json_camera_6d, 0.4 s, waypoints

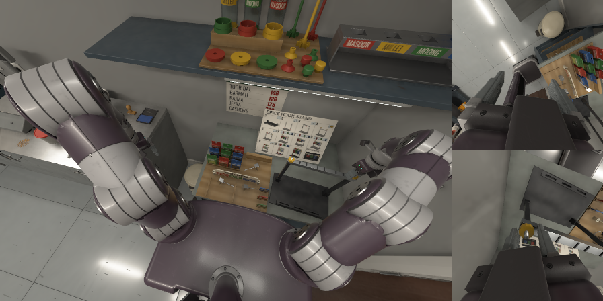R 580 112 755, 0 52 85, -97 20 -12, 40. L -336 32 677, -1 53 85, 81 -49 31, 94. Base. Camera 982, 0 -53 -85
{"right": {"position": [0.580, 0.112, 0.755], "rotation": [0.235, 0.829, -0.508, -0.972, 0.201, -0.122], "gripper": 0.040}, "left": {"position": [-0.336, 0.032, 0.677], "rotation": [-0.585, -0.691, 0.424, 0.811, -0.494, 0.313], "gripper": 0.094}, "base": [0.000, 0.000, 0.000]}

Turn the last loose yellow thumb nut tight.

{"right": {"position": [0.580, 0.115, 0.753], "rotation": [0.304, 0.812, -0.498, -0.953, 0.259, -0.158], "gripper": 0.040}, "left": {"position": [-0.336, 0.032, 0.677], "rotation": [-0.585, -0.690, 0.425, 0.811, -0.495, 0.313], "gripper": 0.094}, "base": [0.000, 0.000, 0.000]}
